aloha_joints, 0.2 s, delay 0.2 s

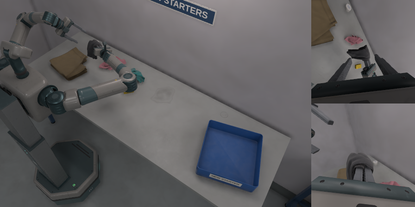R joints 90 34 -99 106 41 -5 66, 678 83 335, 37 90 -22, 85 -42 -32, 4. L joints 99 40 -63 126 79 -95 151, 583 121 453, 59 -25 -77, 71 -30 64, 90. Torso joints 755. Base. Camera -326 -1199 1565, 51 36 -78, 59 -81 2
[1.721, 0.701, -1.094, 2.202, 1.380, -1.650, 2.638, 0.70, 1.578, 0.601, -1.734, 1.848, 0.721, -0.092, 1.153, 0.03, 0.755, 0.000, 0.000, 0.000]

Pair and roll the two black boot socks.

[1.721, 0.701, -1.094, 2.203, 1.380, -1.650, 2.638, 0.70, 1.549, 0.606, -1.691, 1.852, 0.891, -0.121, 1.318, 0.00, 0.755, 0.000, 0.000, 0.000]
